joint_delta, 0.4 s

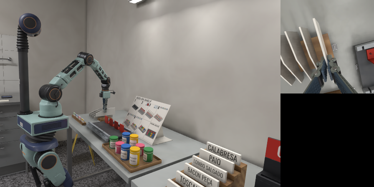R joints -6 44 14 83 -12 54 36, 585 156 958, 0 1 -100, -22 -98 -1, 4. Torso joints 406. Base. Camera -477 -1231 1382, 74 66 -14, 67 -74 5

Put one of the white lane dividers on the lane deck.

R566397508574523530439496 B500500500
